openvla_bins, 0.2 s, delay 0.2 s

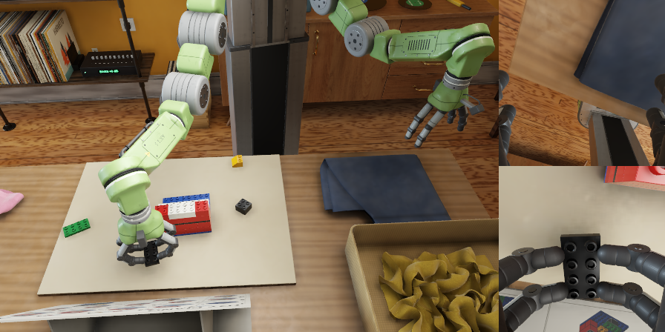R -227 204 894, 2 72 70, 96 -20 18, 26, tips 18 -21 130, 18 20 130, -18 21 130, -18 -21 130. L 502 -95 1043, 2 71 71, -91 31 -29, 126, tips 18 74 147, 18 -74 147, -18 -74 147, -18 74 147. Base. Camera 824, -2 -71 -71

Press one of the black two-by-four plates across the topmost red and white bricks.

133 105 125 126 86 86 23 128 128 128 128 128 128 128 128 128 128 128 128 128 128 128 128 128 128 255 128 128 128 128 128 128 128 128 128 128 128 128 128 128 128
